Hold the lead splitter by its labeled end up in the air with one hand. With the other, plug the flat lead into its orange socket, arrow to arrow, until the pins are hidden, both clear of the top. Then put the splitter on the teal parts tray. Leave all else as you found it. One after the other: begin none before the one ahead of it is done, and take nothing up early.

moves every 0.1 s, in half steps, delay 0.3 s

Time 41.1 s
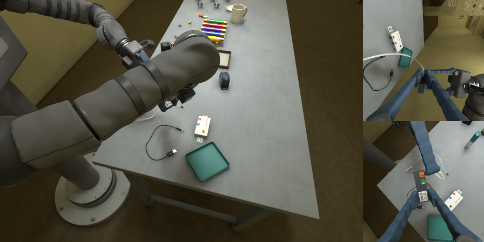C554 R491617346472590533579502562024e442561275 L490612360572534439523406474002e405607472

hold
hold
hold
hold
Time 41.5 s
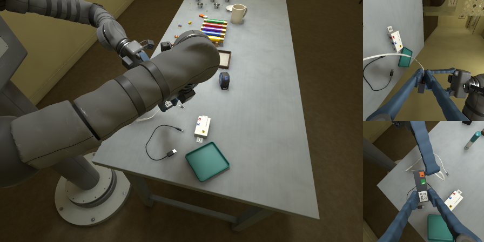C554 R491617346472590533579502562024e442561275 L490612360572534439523406474002e405607472

hold
hold
hold
hold
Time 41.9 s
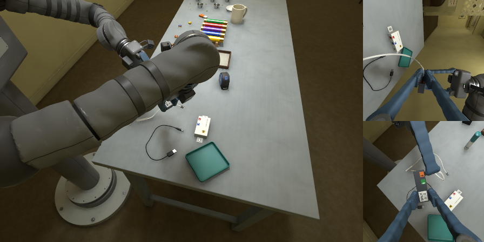C554 R491617346472590533579502562024e442561275 L490612360572534439523406474002e405607472

hold
hold
hold
hold
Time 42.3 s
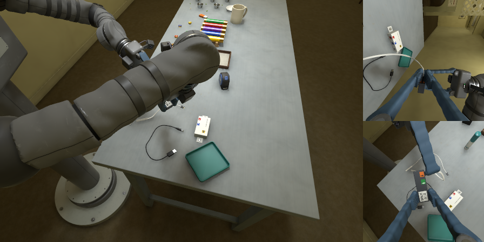C554 R491617346472590533579502562024e442561275 L490612360572534439523406474002e405607472

hold
hold
hold
hold
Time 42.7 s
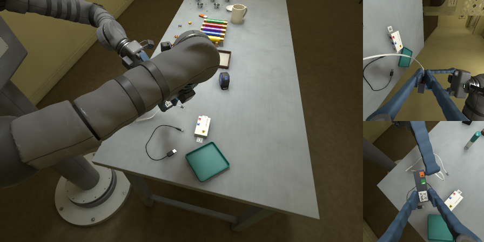C554 R491617346472590533579502562024e442561275 L490612360572534439523406474002e405607472

hold
hold
hold
hold
